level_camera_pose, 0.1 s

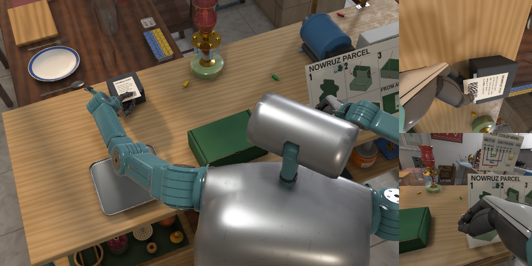R 327 1184 1004, -56 82 11, 19 0 98, 0, tips 15 41 124, 21 51 126, 4 49 125. L -307 1290 1214, 45 19 87, 8 -98 17, 12, tips 15 -34 124, 21 -61 125, 4 -61 125. Base. Camera 1367, -3 78 63, 100 4 0
R582796501444582511519500598000t500500500i500500500m500500500 L423823553545519587508402517012t500500500i500500500m500500500 B500500500

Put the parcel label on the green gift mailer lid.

Rt500504499i500497499m500500499 L423823554545519587509402517006t500497500i500504500m500505500
